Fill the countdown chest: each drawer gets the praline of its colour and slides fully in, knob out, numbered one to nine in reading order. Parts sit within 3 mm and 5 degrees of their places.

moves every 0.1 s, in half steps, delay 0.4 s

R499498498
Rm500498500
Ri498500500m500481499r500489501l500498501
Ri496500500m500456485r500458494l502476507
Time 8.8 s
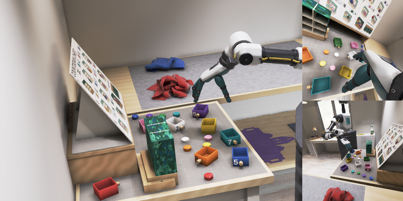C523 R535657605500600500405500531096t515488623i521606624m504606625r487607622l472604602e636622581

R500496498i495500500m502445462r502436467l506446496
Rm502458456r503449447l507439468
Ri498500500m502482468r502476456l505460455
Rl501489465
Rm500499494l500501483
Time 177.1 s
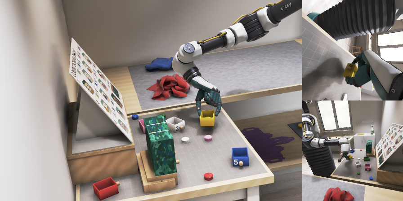C523 R532673616483582446595500470029t515515624i515574625m506545563r490542556l478541552e588611671

R493486414496534501500
R494488418498532501500
R492488424498532501500
R494488424498530501500
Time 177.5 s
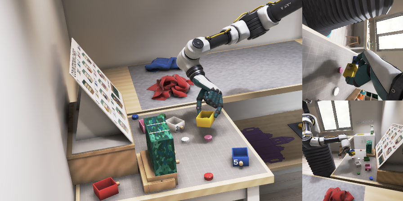C523 R531670601472582450587500451029t515515624i515574625m506545563r490543556l478542551e589613671

R494488424497528503500
R495488429499528504500
R494488433500526502500
R496490435500526502500
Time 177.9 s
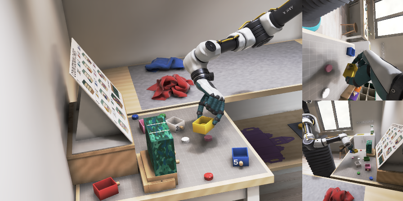C523 R528668583460581457573499431029t515515624i514574625m506545563r490543556l478542551e592621665

R495490437500524502500
R495490439499524504500
R495488439499524504500
R497490439500524502500
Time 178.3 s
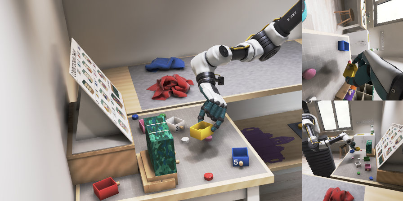C523 R526666572453580464560500420029t515515624i514574625m506545563r490543556l478542551e596631654

R496490441500524502500
R494490441500524502500
R496490441500522502500
R496490443500522502500t500518497i503483497
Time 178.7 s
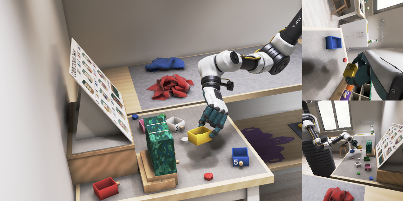C523 R525665559446580472546500411029t515515624i514574625m506545563r490543556l478542551e601639638

R498490452500518502500
R499492465500514502500
R501494480500508502500
hold
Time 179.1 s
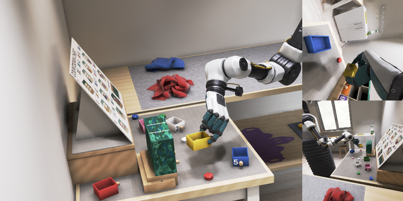C523 R523663546441579482529500404029t515515624i515574625m506545563r490543556l478542551e605643620

hold
hold
hold
hold
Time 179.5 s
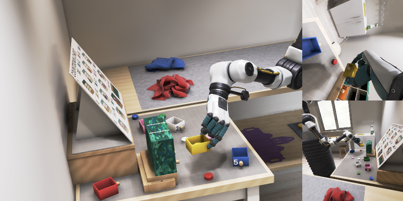C523 R522663543440579485525500403029t514515624i516574625m506545563r490543556l478542551e607643613

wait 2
R492502498496500509500t502518497
R483506496494500517500
R475510494493500521500
R473508493491500520500
R474508496494498517500
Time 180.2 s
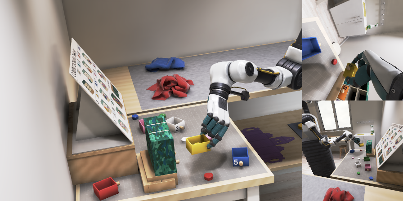C523 R522663543440578484525500403029t514515624i516574625m506545563r490543556l478542551e608644614

R480504499
R484500498499498506500
R486498499
R490500499t503518497
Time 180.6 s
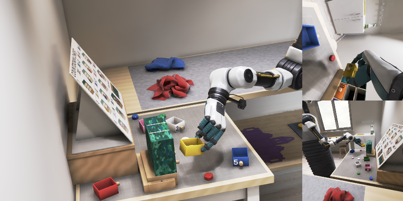C523 R516665542430568480525498403029t514515624i516574625m506545563r490543556l478542551e608644615

R495502503
R499504506
R499504506
hold
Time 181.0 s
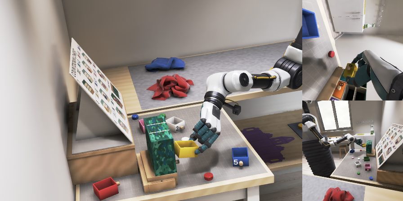C523 R512666541428566479526498404029t515515624i516574625m506545563r490543556l478542551e606643614

R500500502
R496494499501504496500
R493490494502506490500
R490484491504510484500
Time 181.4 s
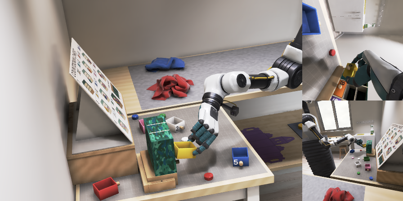C523 R511668542428566479526498404029t515516624i516574626m506545563r490543556l478542551e605643615

R486480488505514481500
R484478483505520479500
R482480483505520479500
R490486489503514486500
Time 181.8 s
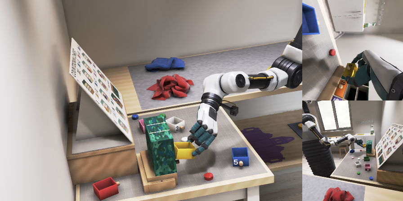C523 R510667541430569481524498403029t515516624i516574626m506545563r490543556l478542551e603641612

R499492496
R504494499
hold
hold
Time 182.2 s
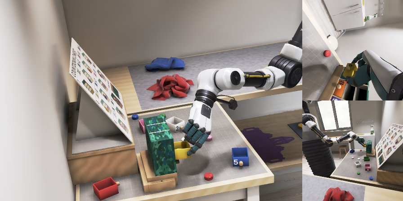C523 R507664539440579492512498401029t516516624i516574626m506545563r490543556l478542551e599637604

R497496497500502500500
R491496496500504498500
R486494497
R484496498
